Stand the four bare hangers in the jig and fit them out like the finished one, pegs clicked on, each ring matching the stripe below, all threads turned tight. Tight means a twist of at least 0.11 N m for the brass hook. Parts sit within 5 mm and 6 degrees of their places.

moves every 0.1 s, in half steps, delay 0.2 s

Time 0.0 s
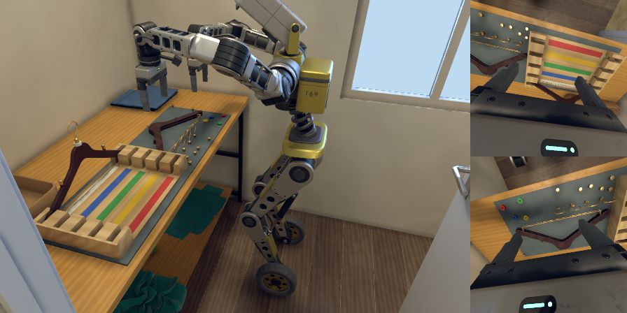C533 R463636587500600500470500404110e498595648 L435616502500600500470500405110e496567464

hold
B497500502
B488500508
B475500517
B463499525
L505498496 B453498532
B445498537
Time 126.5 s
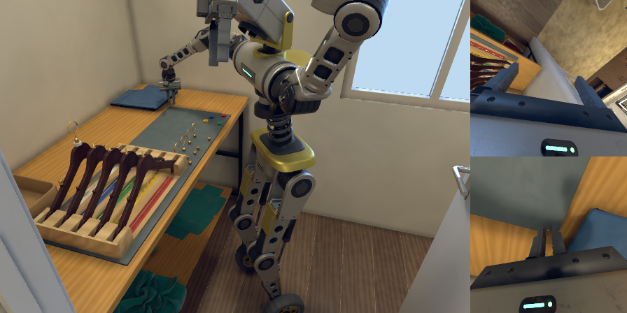C533 R417685648500600501402500478013e477594631 L490555416494592461520463409110e558530417

R495468381498502499500
R493468380
R493468380498502499500
R493468380
R495466381499502502500
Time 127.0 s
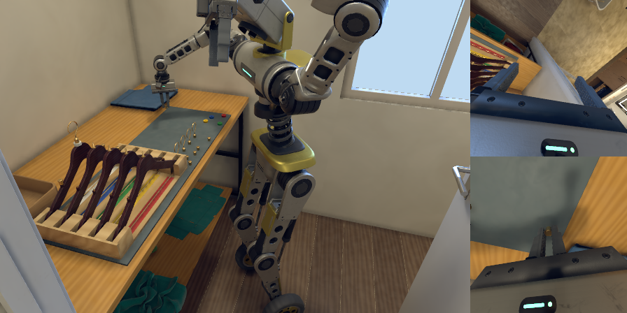C533 R415676616500600501402500479013e478591632 L490555415494592461520463409110e558530418

R495466381500504500500
R495466381
R495466381498502499500
R493466382e445522466
R495468384500502500500
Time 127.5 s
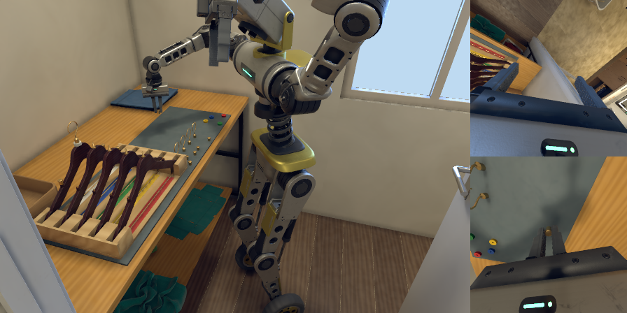C533 R413667584500600501402500481013e468598627 L490555415494592461520463409110e558530417

R493468382500502500500
R495470381
R495470381500502500500
R493470380
R493474380499502502500
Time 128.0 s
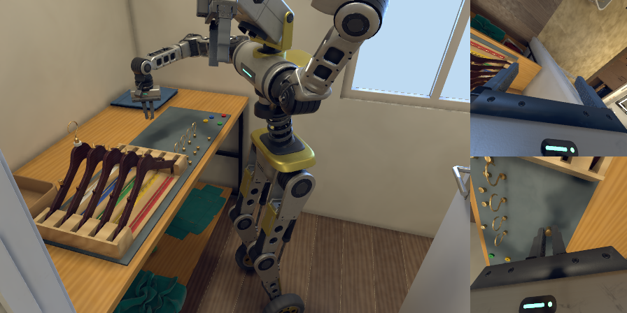C533 R411659555500600501402500482013e450604611 L490555415494592461520463409110e558531418

R493478380
R494480378498502499500e450500400
R494486378
R495494381
R496504392499502502500
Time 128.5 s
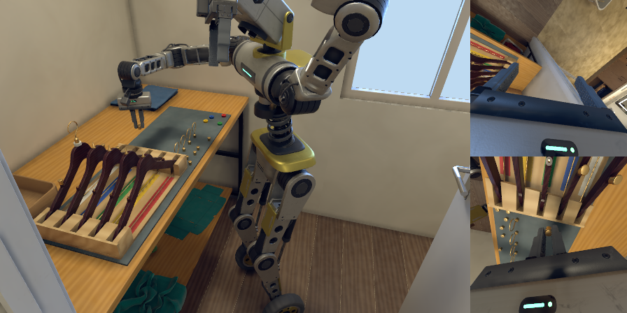C533 R409652522501600500401501484013e435606584 L490555416494592461520463409110e558530417

R497518425
R497530460499500502500
R500524487
hold
R500502500
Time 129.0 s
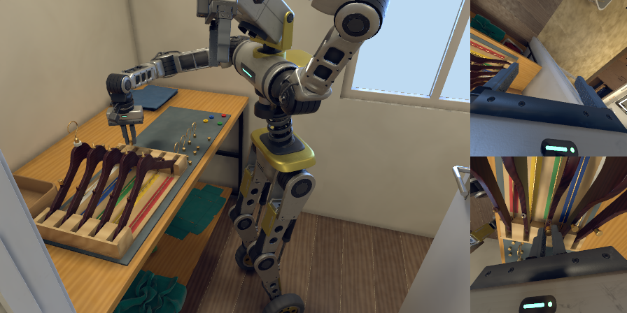C533 R408656501500600500401500485013e433609568 L490555415494592461520463409110e558530417

hold
hold
R498510503
R496518505
R498520503
R499516502
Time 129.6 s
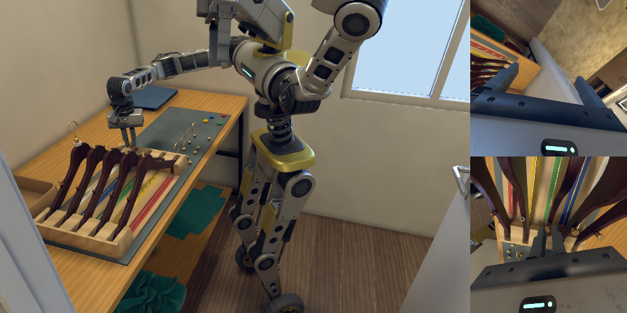C533 R408658501500600500401500485013e433610568 L490555415494592461520463409110e558530417

R500512500
R500510500
R500508500
R500510500
hold
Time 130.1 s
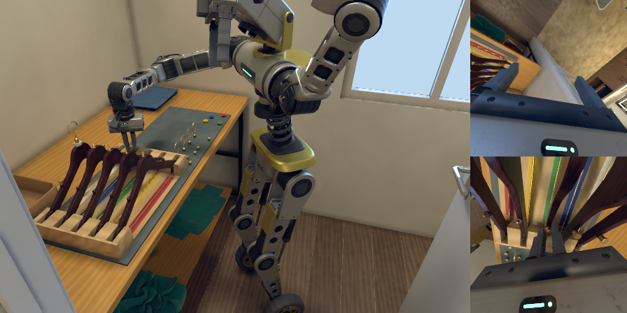C533 R407661501500600500401500485013e433611569 L490555415494592461520463409110e558530417

hold
R500512500
R500514500
R500510500
R500504500
hold
R500504500500500500510
hold
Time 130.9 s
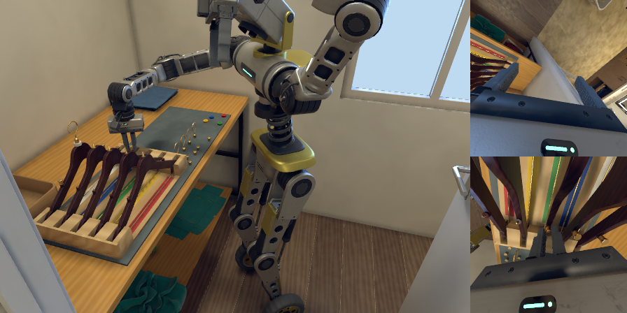C533 R407662501500600500401500485013e433611568 L490555415494592461520463409110e558531417

R500502500
hold
R500496500
R500482500
R500470500e494480498
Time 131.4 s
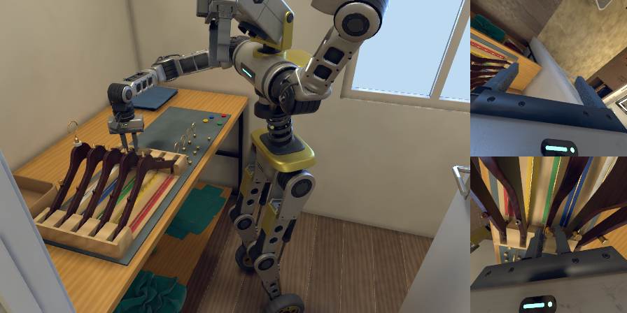C533 R407662501500600500401500485023e434611568 L490555415494592461520463409110e558530417

R500476500
R500490500
R500498500
hold
R500500500500500500477
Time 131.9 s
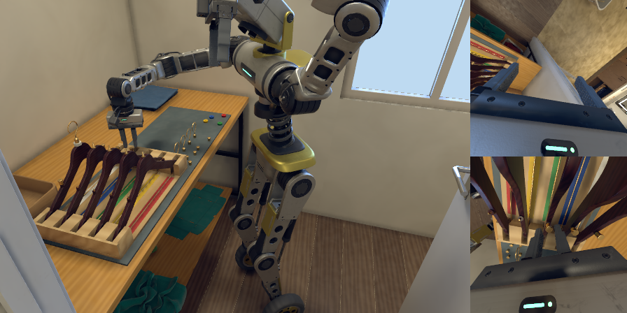C533 R407657501500600500401500485023e433608569 L490555415494592461520463409110e558530417

R500500500
hold
hold
R500504500
R500510500
